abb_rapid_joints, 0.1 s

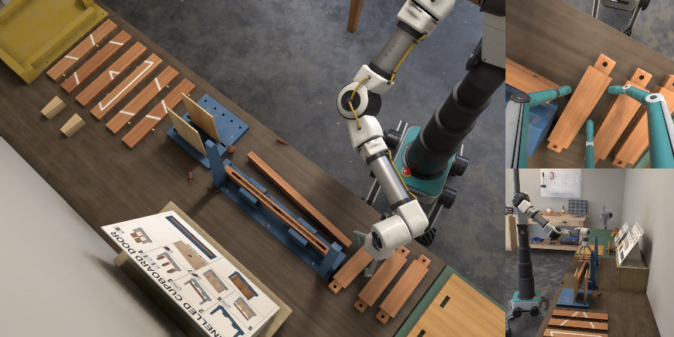R joints 47 19 -66 76 49 -86 -21, 605 -96 831, 0 0 -100, 33 94 0, 80, tips 0 -46 199, 40 23 199, -40 23 199. Torso joints 523. Base. Camera 949 -213 2255, -29 -23 -93, -45 89 -8
MoveAbsJ [47.2,19.3,-66.3,76.1,49.2,-86.1,-21.0], vmax, fine, tool0;
g_MoveTo 79.7;
Set_thumb [0.0,-46.3,199.4];
Set_index [39.9,23.0,199.4];
Set_middle [-40.1,23.3,199.3];
Set_torso [523.3];
Set_base [0.0,0.0,0.0];

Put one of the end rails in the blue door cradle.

MoveAbsJ [46.6,18.7,-66.7,74.2,48.8,-84.6,-21.6], vmax, fine, tool0;
g_MoveTo 79.9;
Set_thumb [0.0,-46.1,199.4];
Set_index [40.5,22.7,199.4];
Set_middle [-40.3,23.6,199.3];
Set_base [0.0,-0.1,0.0];
